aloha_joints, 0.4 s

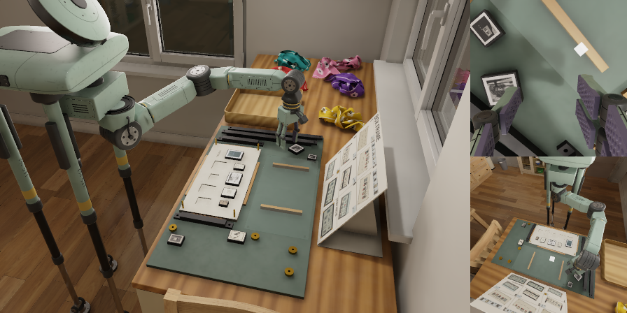R joints -62 102 86 72 79 97 31, 779 255 97, -1 -1 -100, -67 -74 1, 56. Torso joints 618. Base. Camera 909 -988 922, -22 78 -59, 97 26 -2
[-1.076, 1.777, 1.509, 1.254, 1.379, 1.695, 0.541, 0.47, 0.618, 0.000, 0.000, 0.000]

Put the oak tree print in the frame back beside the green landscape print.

[-0.981, 1.755, 1.560, 0.960, 1.427, 1.681, 0.605, 0.47, 0.618, 0.000, 0.000, 0.000]
